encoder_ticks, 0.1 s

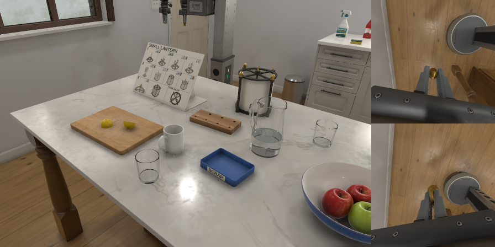R joints 102 41 -122 101 -65 4 35, 517 -333 181, 0 1 -100, -92 -39 0, 7. L joints 105 2 -112 99 -67 11 -97, 477 24 233, 0 1 -100, -97 24 0, 16. Torso joints 932. Base. Camera -1186 2025 622, 51 -71 -48, -81 -58 0
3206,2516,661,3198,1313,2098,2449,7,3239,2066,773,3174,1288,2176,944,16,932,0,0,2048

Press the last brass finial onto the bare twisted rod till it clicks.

3206,2513,661,3195,1313,2100,2449,0,3238,2068,772,3173,1289,2176,942,0,932,-49,2,1995
